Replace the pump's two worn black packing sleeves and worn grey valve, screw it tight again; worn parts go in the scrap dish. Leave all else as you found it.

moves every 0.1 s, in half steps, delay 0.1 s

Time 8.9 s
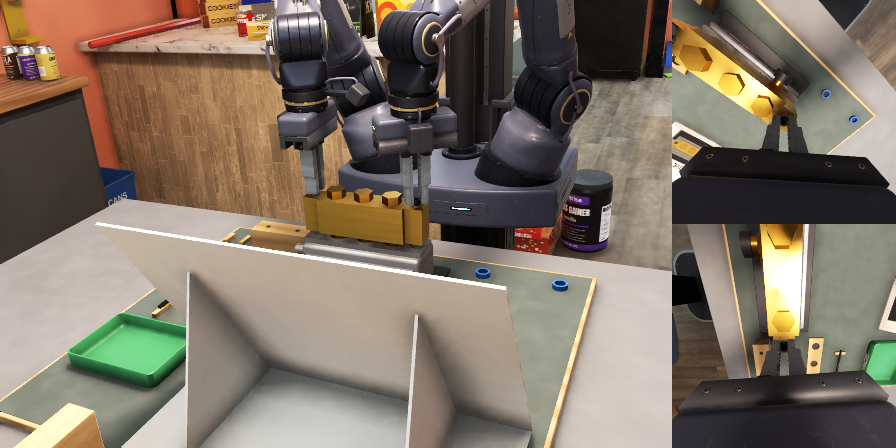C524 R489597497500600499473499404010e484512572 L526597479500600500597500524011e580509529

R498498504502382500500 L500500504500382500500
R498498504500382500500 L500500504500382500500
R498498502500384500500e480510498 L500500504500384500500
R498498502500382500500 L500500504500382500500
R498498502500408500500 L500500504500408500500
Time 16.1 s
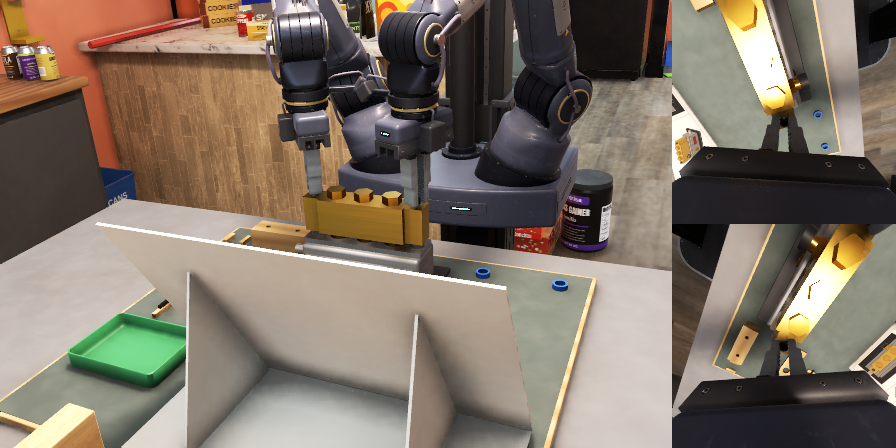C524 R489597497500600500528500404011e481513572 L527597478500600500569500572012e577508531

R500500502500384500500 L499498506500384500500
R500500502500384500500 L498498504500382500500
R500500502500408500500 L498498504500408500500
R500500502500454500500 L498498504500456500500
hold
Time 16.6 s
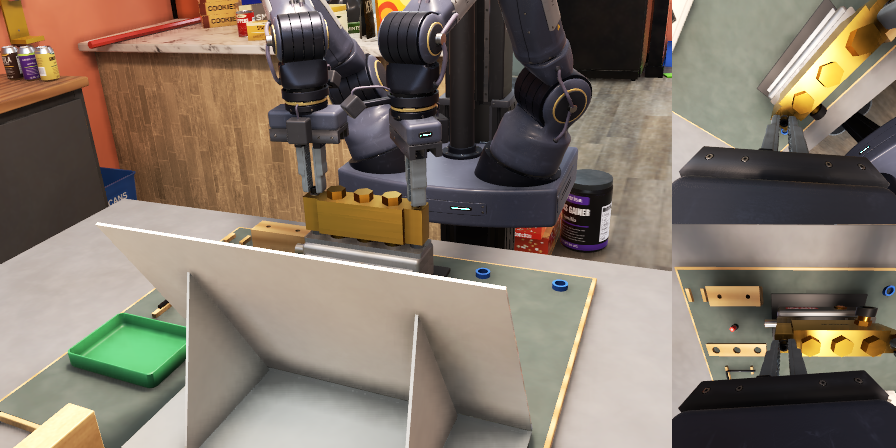C524 R489597497500600500595500468011e474516572 L527597479500600500480500598012e571508537

hold
R500500502500502500510 L498498504500502500510
R500500502500502500509 L498498504500502500509
R500500502500500500500
hold
hold
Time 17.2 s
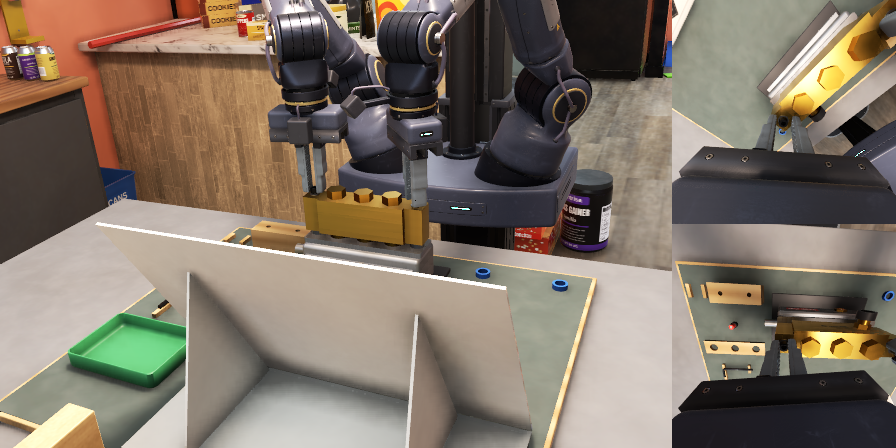C524 R489597497500600500595500469014e474516572 L526597479500600500479500598021e570508537

hold
R502498502500508500500 L502500502500508500500
R502498502500550500500 L502500502500550500500
R502498502500594500500 L502498502500594500500
R502498500500614500500e532486497 L502498500500614500500
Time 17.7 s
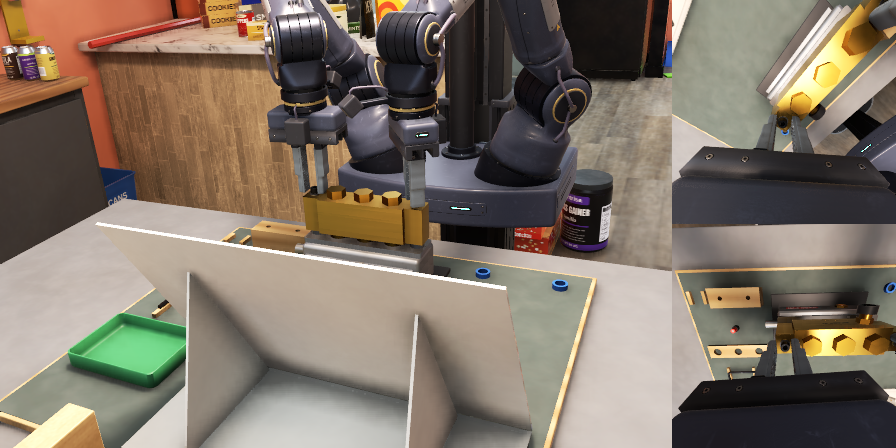C524 R488597497500600500589500454020e475516572 L526597479501600500495500600021e571508536

R502498500500616500500 L502498500500616500500
R502498502500618500500 L502500502500618500500
R500498502500616500500 L502500502502616500500
R500498502500618500500 L500498502502618500500
R502500500500618500500 L500498502500616500500
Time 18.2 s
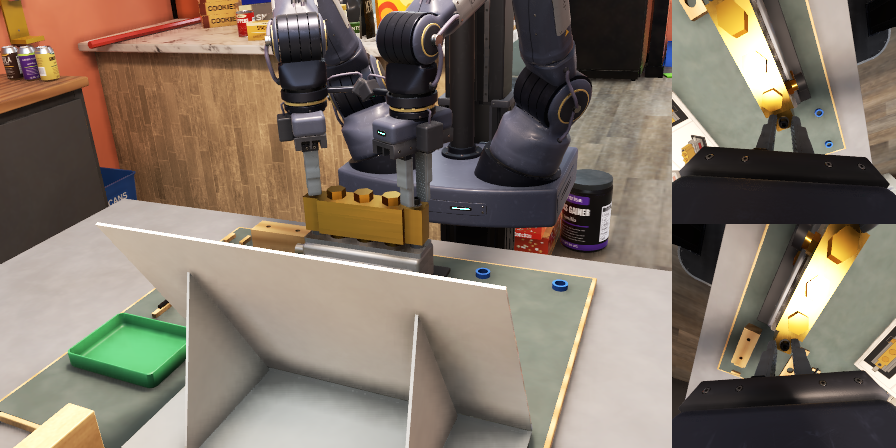C524 R488597497500600500488500401020e484512572 L526597479500600500592500539021e580509528

R502500502500618500500 L502498502500616500500
R502498502500618500500 L502500502500620500500
R502498502500618500500 L502500502500620500500
R502500502500618500500 L502500502500618500500
R500500502500616500500 L500498502500616500500
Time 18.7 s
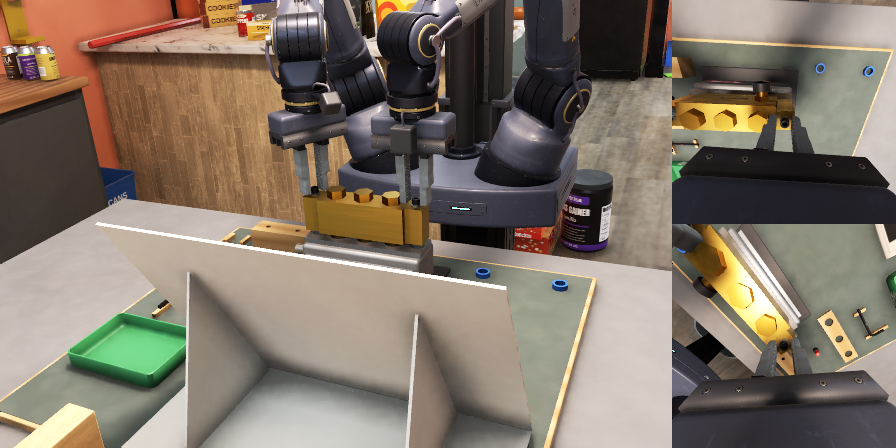C524 R488597497500600500409500458020e490510571 L526597479500600500582500442021e584510524

R500498502500616500500 L500498502500616500500
R502498502500618498500e537498492 L502500502500618500500
R502500502500618498500 L502500502500618500500
R500498502500616500500 L500498502500616500500
R500498502500616500500 L500498500500616500500
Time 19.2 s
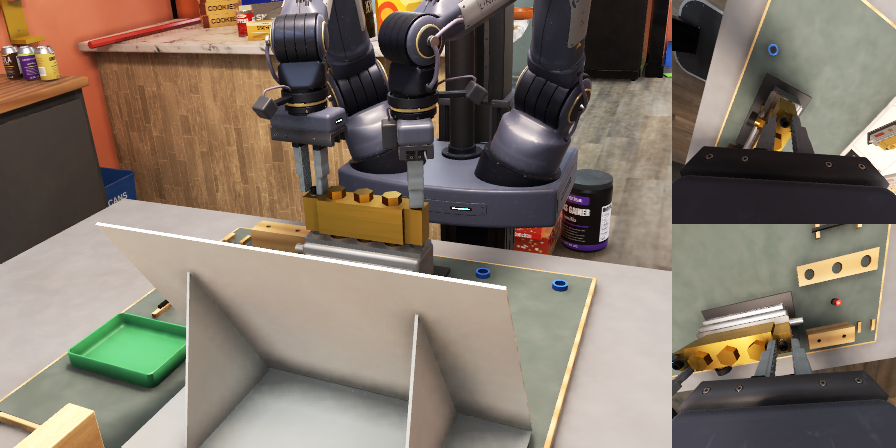C524 R489597497500600500430500571020e501509569 L526597479500600500473500404021e590513518

R502500502500618500500 L502500502500618500500
R502500502500618500500 L502500502500618500500
R500500502500618500500 L500500502500618500500
R500498502500616500500 L500498502500616500500
R500498502500618500500 L500498502500618500500
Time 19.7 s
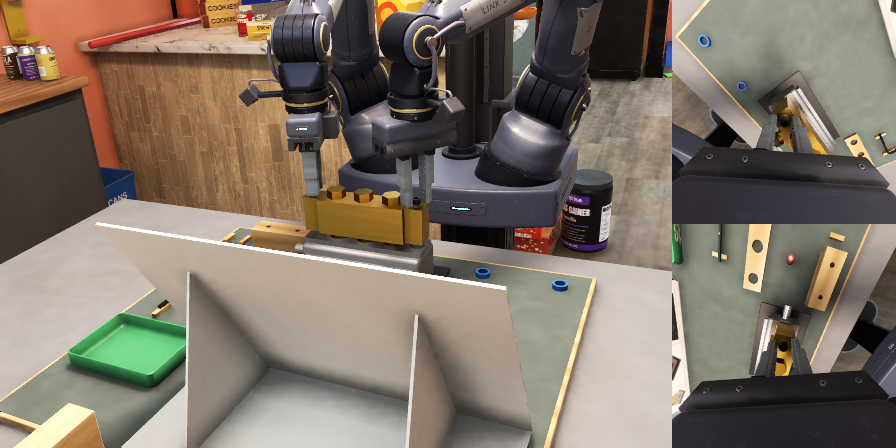C524 R488597497500600500523500597020e509509568 L526597479500600500404500471021e593516513

R502498502500610500500 L500500502500610500500
R500500502500566500500 L500500502500568500500
R500500502500522500500
hold
hold
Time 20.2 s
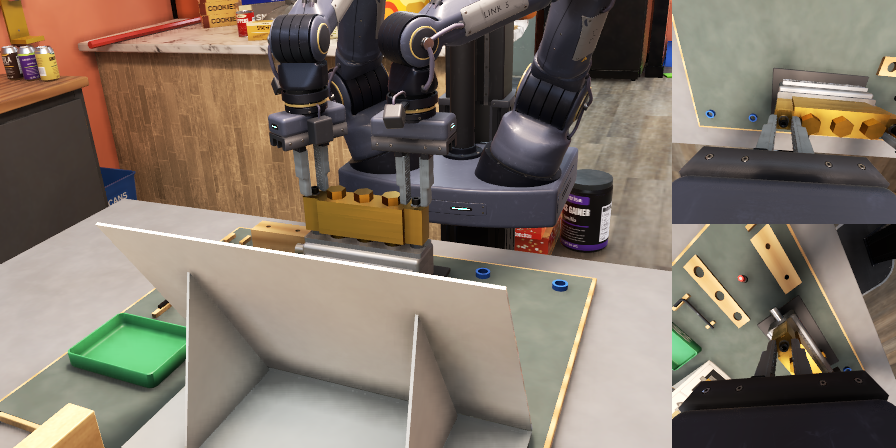C524 R489597497500600500583500555020e516511566 L526597479500600500410500544021e596519510

R500498502500498500480 L502498502500500502480
hold
hold
hold
hold
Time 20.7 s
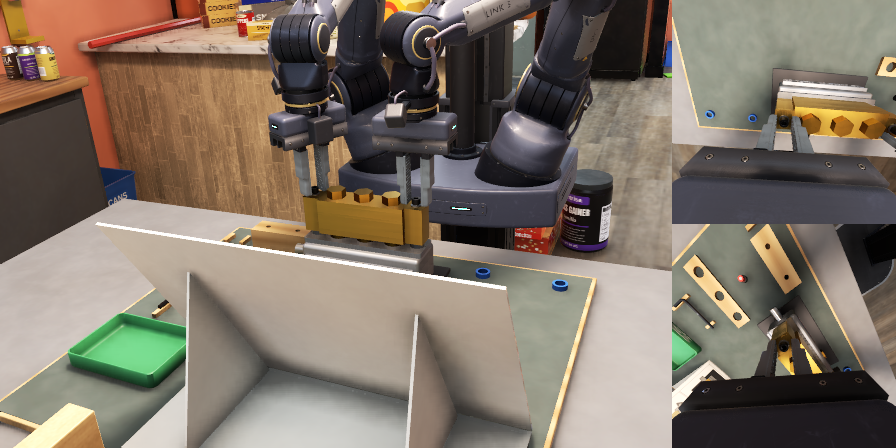C524 R489597497500600500583500556018e516511566 L526597479500600500410500544013e596519510

hold
R500498504500492500500 L500498502498492500500
R500498504500450500500 L500498502498450500500
R500498504500406500500e473494505 L500498502500406500500
R500498504500388500500 L500498502500386500500
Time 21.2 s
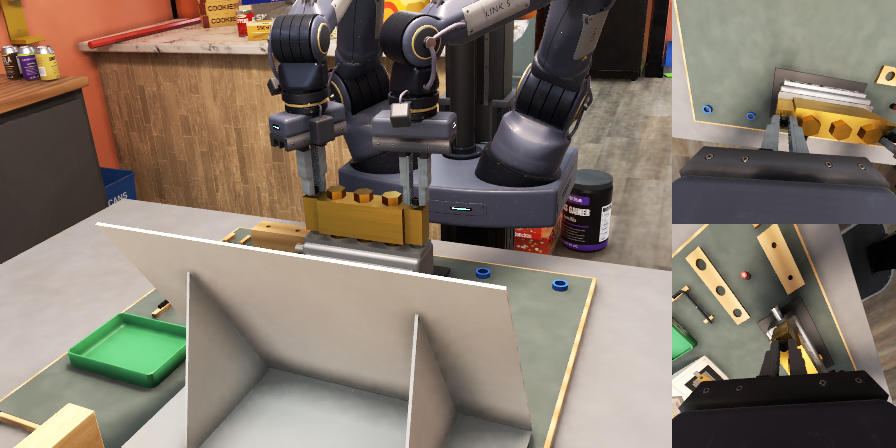C524 R489597497500600500573500569012e514510566 L526597479500600500404500529012e596518511

R500498504500384500500 L500498502500384500500
R500498504500382500500 L500498502500384500500
R500498504500380500500 L500498502500382500500
R500498504500380500500 L502498502500382500500
R500498504500382500500 L502498502500382500500
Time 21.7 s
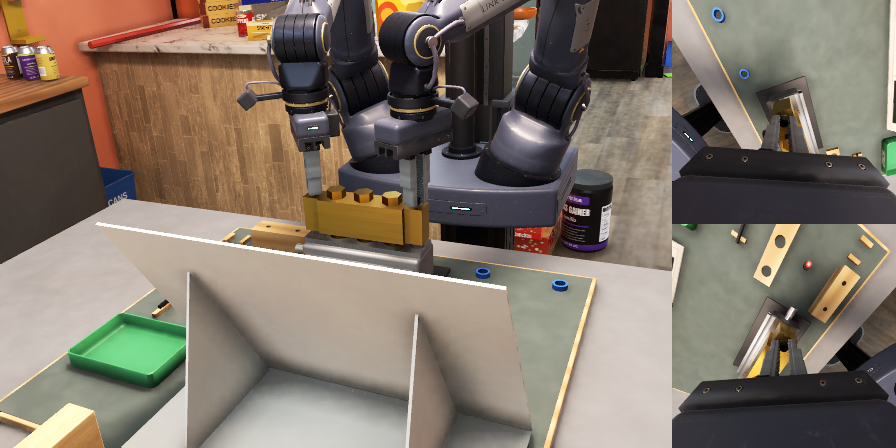C524 R488597497500600500461500592012e502509569 L526597479500600500440500420012e591513517

R500498504500384500500 L502498502500384500500
R500498504500382500500 L502498504500384500500
R500498504500382500500 L502498504500384500500
R500498504500380500500 L502498504502382500500
R500498504500380500500 L502498504502380500500
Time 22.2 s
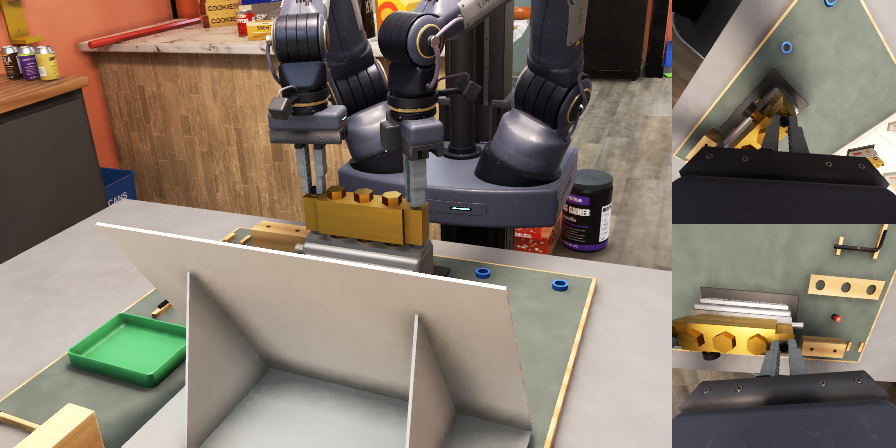C524 R489597497500600500402500517012e494509571 L526597479500600499534500406012e587511521

R500498504500382500500 L502498504500382500500
R500498504500382500500e478508498 L502498504500382498500
R500498504500382500500 L502498504502382500500
R500498504500384502500 L502498504500384500500
R500498504500380502500 L499498506500382500500
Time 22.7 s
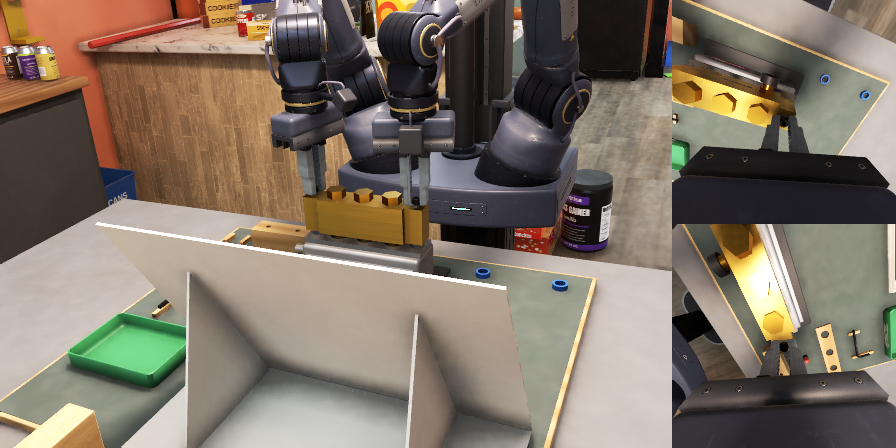C524 R489597497500600500441500419012e487511571 L526597478500600500600500490012e582509527

R500498504500384500500 L499498506500384500500
R500498504500382500500 L499498506500382500500
R500498504500382500500 L500498504500384500500
R500498502500380500500 L500498504500382500500
R500498502500382500500 L500498504500380500500
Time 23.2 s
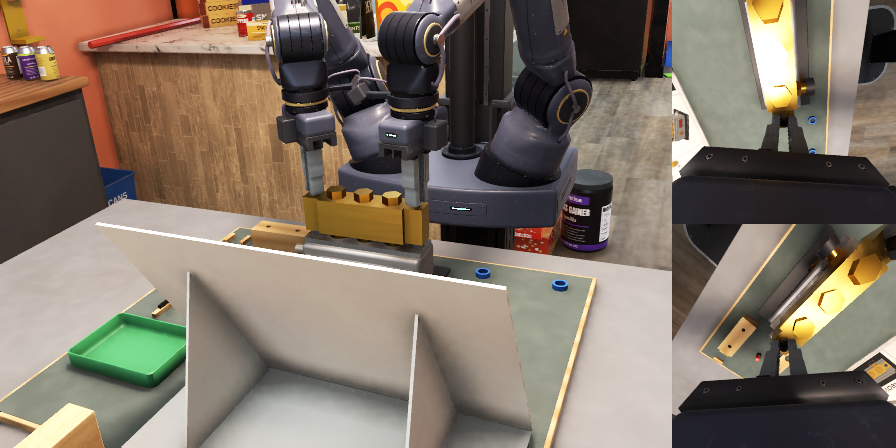C524 R489597497500600500548500412012e479514572 L527597479500600500552500585012e576508533

R500498502500390500500 L500498504500390500500
R500498502500432500500 L500498504500432502500
R500498502500478500500
L500498504500498500500
hold
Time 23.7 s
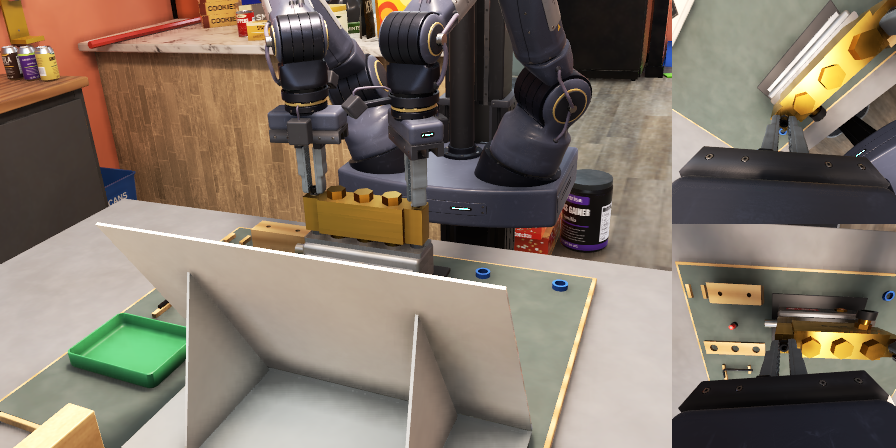C524 R489597497500600500595500469012e474516571 L527597479500600500479500598012e571508537

R500498502500500500510 L500498504500500500510
R500498502500500500509 L500498504500500500509
L500498504500502500500
hold
hold
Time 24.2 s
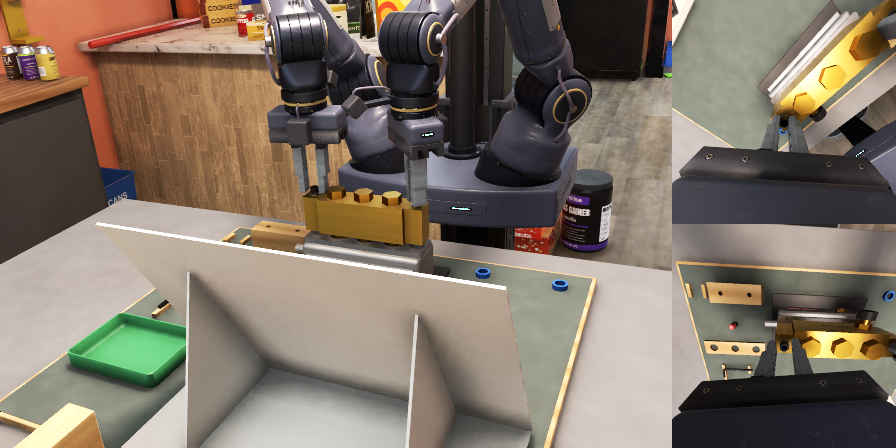C524 R488597497500600500595500469022e474516571 L527597479500600500479500598012e571508537

hold
hold
hold
hold
hold
R502498502500508502500 L500498500500508500500
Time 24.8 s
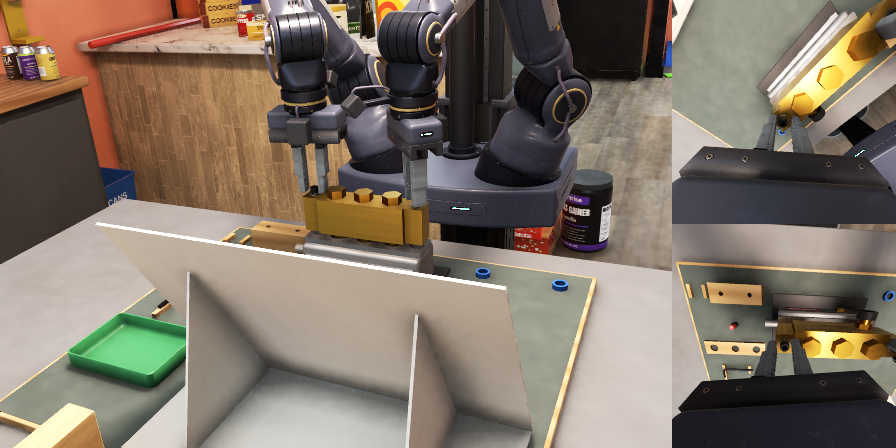C524 R488597497500600500595500469021e474516571 L526597479500600500479500598021e571508537

R502498502500550502500 L500500500500550500500
R502498502498594500500 L502500502500596500500
R500498502498614500500 L504498500500614500500
R502500502500618500500 L502498500500618500500
R502500500500618500500 L502500502500618500500
